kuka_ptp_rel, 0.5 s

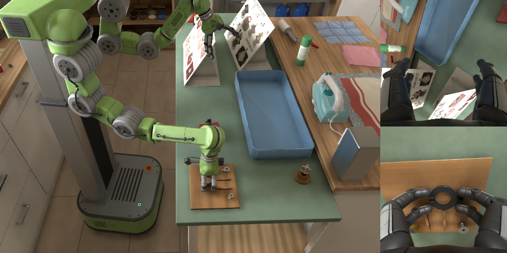R joints 12 -4 58 49 134 129 24, 523 -295 10, 0 0 -100, -14 99 0, 44, tips 19 -30 131, 18 30 131, -18 30 131, -18 -30 131. L joints 6 -16 85 76 116 152 143, 537 243 289, 50 5 -87, -72 -53 -45, 126, tips 18 74 147, 18 -74 147, -18 -74 147, -18 74 147. Torso joints 682. Camera 535 -984 1026, -8 69 -72, 99 12 0

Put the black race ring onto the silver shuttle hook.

R: PTP_REL {A1 0.03, A2 0.04, A3 -0.03, A4 -0.05, A5 0.04, A6 -0.05, A7 0.00}
R: GRIP(24.1)
R: SET_thumb({thumb_x 0.0, thumb_y 2.4, thumb_z -1.0})
R: SET_index({index_x 0.0, index_y -4.6, index_z -1.6})
R: SET_middle({middle_x 0.0, middle_y -4.4, middle_z -1.6})
R: SET_ring({ring_x 0.0, ring_y 4.3, ring_z -1.8})
